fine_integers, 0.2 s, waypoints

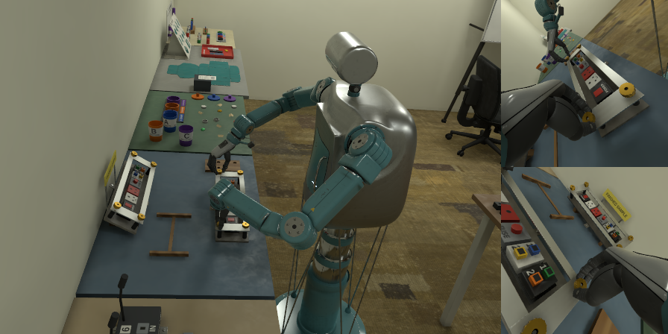R 455 -305 69, 0 1 -100, 94 33 0, 16, tips 14 29 124, 23 60 126, 7 62 125. L 453 61 70, 0 0 -100, -6 100 0, 16, tips 14 -28 124, 21 -60 126, 5 -59 125. Base. Camera 526 1341 1023, -11 -87 -49, -99 7 9
45468,-30520,6937,-18169,-25537,-73,1639,1368,2943,12398,2335,6007,12553,657,6156,12516,45291,6129,6963,1014,-31381,-11,1646,1352,-2790,12378,2060,-5972,12558,463,-5899,12544,0,0,0

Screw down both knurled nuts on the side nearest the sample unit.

45551,-30627,6933,-18972,-25012,35,140,2409,5950,11192,2067,4525,12009,588,4729,11880,45522,6219,6986,1077,-31404,-76,147,1352,-4290,11978,1960,-4872,12158,463,-5399,12344,41,-17,-1
